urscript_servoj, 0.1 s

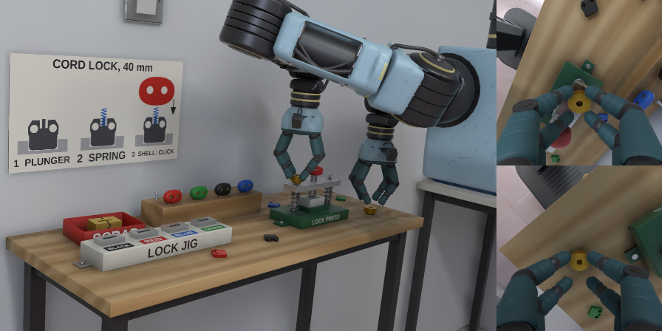R joints 88 37 -98 127 -97 84 -144, 332 -77 41, 0 0 -100, 57 82 0, 18, tips 19 -17 131, 19 17 131, -19 17 131, -19 -17 131. L joints 115 47 -112 125 -78 78 103, 376 143 110, 0 0 -100, 86 51 0, 13, tips 19 14 131, 19 -15 131, -19 -14 131, -19 14 131. Torso joints 643. Base. Camera -417 1114 360, 68 -71 -19, -71 -70 9
servoj([1.5307, 0.6500, -1.7025, 2.2243, -1.6951, 1.4665, -2.5180]) # right
rq_move(214) # right
set_thumb([0.019, -0.017, 0.131]) # right
set_index([0.019, 0.017, 0.131]) # right
set_middle([-0.019, 0.017, 0.131]) # right
set_ring([-0.019, -0.017, 0.131]) # right
servoj([2.0073, 0.8265, -1.9541, 2.1784, -1.3575, 1.3666, 1.8056]) # left
rq_move(226) # left
set_thumb([0.019, 0.014, 0.131]) # left
set_index([0.019, -0.015, 0.131]) # left
set_middle([-0.019, -0.014, 0.131]) # left
set_ring([-0.019, 0.014, 0.131]) # left
set_torso([0.643])
set_base([0.000, 0.000, 0.0000])

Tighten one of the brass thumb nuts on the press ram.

servoj([1.5297, 0.6500, -1.7034, 2.2242, -1.6967, 1.4657, -2.5180]) # right
rq_move(213) # right
servoj([2.0468, 0.8097, -2.0114, 2.1834, -1.3544, 1.3246, 2.5406]) # left
rq_move(227) # left
set_index([0.019, -0.015, 0.132]) # left
set_middle([-0.019, -0.015, 0.131]) # left
set_ring([-0.019, 0.015, 0.131]) # left
set_base([0.000, 0.000, 0.0001])
